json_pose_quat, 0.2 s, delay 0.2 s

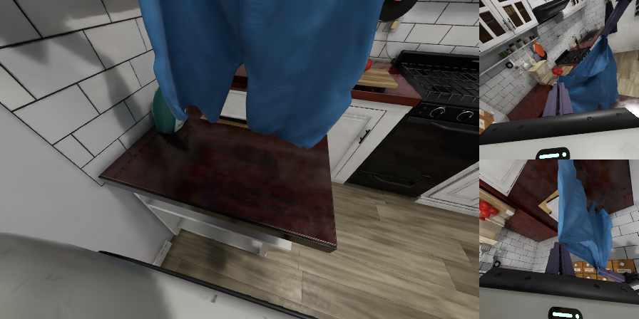R 548 -82 1450, 58 48 -67, -63 77 1, 3. L 578 255 1458, 67 -67 -30, -74 -59 -33, 3. Base. Head 14 49. Camera 146 19 1324, 64 16 -75, 25 -97 0
{"right": {"position": [0.548, -0.082, 1.450], "rotation": [0.384, -0.306, 0.860, 0.140], "gripper": 0.003}, "left": {"position": [0.578, 0.255, 1.458], "rotation": [0.127, 0.681, -0.434, 0.577], "gripper": 0.003}, "base": [0.000, 0.000, 0.000], "head": [0.249, 0.848]}

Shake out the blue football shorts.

{"right": {"position": [0.547, -0.082, 1.450], "rotation": [0.385, -0.306, 0.860, 0.139]}, "left": {"position": [0.577, 0.256, 1.459], "rotation": [0.126, 0.680, -0.434, 0.577], "gripper": 0.000}, "head": [0.250, 0.846]}
